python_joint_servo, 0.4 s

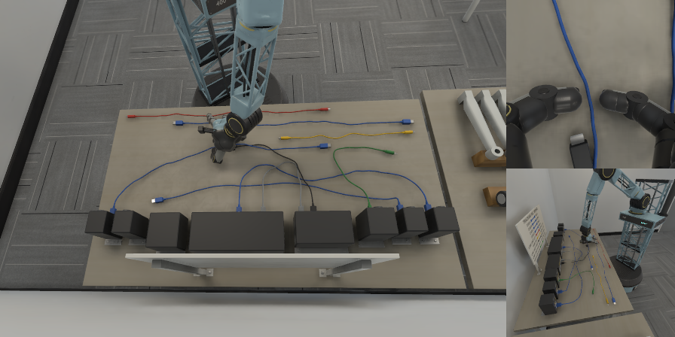R joints 9 58 -15 116 143 -25 50, 459 -308 8, -36 -37 -86, -82 56 11, 17, tips 0 -21 157, 30 116 165, 0 19 160, -30 122 159. Torso joints 569. Base. Camera 992 -383 976, -36 14 -92, 53 85 -7
arm.servo_j([0.157, 1.015, -0.268, 2.029, 2.501, -0.438, 0.866])
arm.gripper.move(0.017)
arm.move_thumb(0.000, -0.021, 0.157)
arm.move_index(0.030, 0.116, 0.165)
arm.move_middle(0.000, 0.019, 0.160)
arm.move_ring(-0.030, 0.122, 0.159)
torso.move(0.569)
base.move(0.000, 0.000, 0.000)

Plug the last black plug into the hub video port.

arm.servo_j([0.173, 1.016, -0.248, 2.027, 2.467, -0.448, 0.894])
arm.gripper.move(0.005)
arm.move_thumb(0.000, -0.016, 0.158)
arm.move_index(0.030, 0.125, 0.157)
arm.move_middle(0.000, 0.011, 0.160)
arm.move_ring(-0.030, 0.125, 0.156)
